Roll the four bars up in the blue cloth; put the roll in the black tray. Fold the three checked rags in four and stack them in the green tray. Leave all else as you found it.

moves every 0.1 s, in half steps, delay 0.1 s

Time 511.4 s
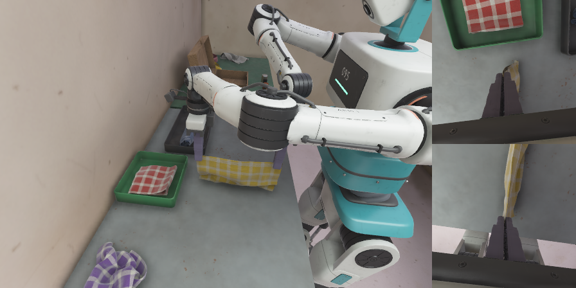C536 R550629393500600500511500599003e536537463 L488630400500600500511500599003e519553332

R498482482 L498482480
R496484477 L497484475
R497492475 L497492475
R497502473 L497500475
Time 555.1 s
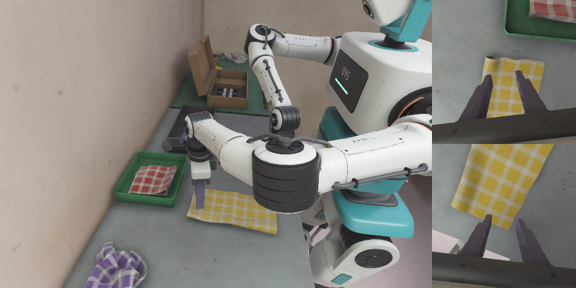C536 R544648382500600496483503599047e533550452 L490649373500600500484500599049e522560309

R482496520504468500503 L517496470500466500500
R482496518504468500500 L517496474498468500500
R482496516504468500500 L519496478498468498500
R479496512502466500500e501492508 L520496480500468498500
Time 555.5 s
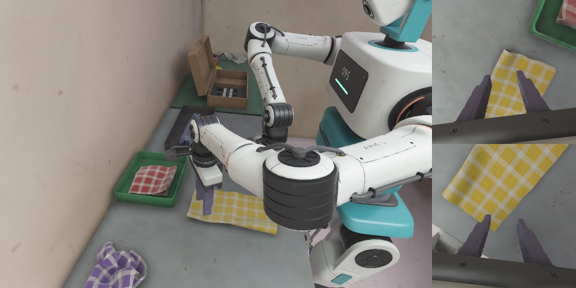C536 R540648387500600500460500592050e533549455 L494648366500600500460500592049e525559302

R475496509500466500500e501496508 L522496480500466500500
R473496509500466500500e501500510 L526496483500464500500
R471498509500464500500e501500512 L530496485500464500500
R469498509500462500500e501500510 L532498485500464500500
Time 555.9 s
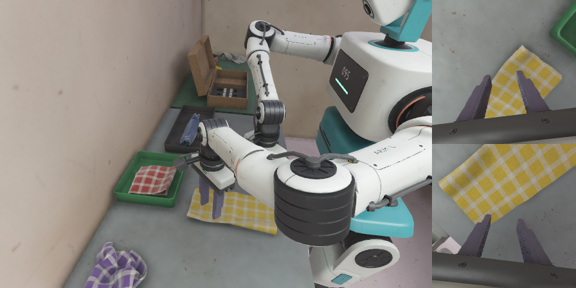C536 R535647389500600500438500578050e533548457 L499647362500600500437500578049e527558296

R469498509500462500500e501502510 L532498485500462498500
R469498507500464500500e501500510 L528498487498464498500
R473498505500466500500 L525498493498466500500
R476500501500466500500 L525502497500466500500
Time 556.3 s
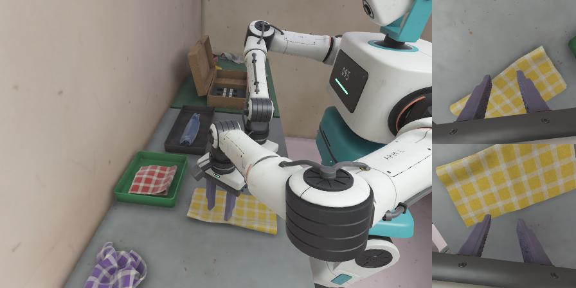C536 R528646390500600500419500558050e533549459 L505646360500600500419500558049e530558292

R476502497500466500500 L526502499500466498503
R476504495500466502500 L524502503500466498500
R477504493500466502500 L522504504500466500500e500498500
R479502492500468500500 L520504504500470500500
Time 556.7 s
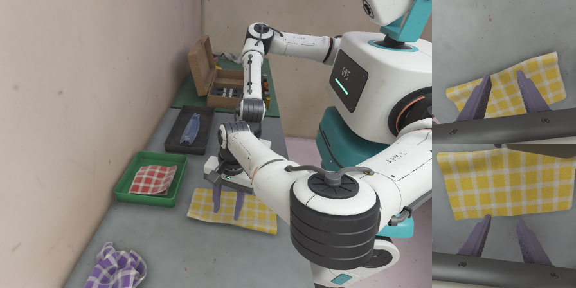C536 R523647390500600500406500535050e533550459 L511647360500600500406500535052e531559290

R481502490500474500503 L518504504500474500500
R487504492500480500500 L514504502500480500500
R492504495500486500500 L508502501500486500500
hold
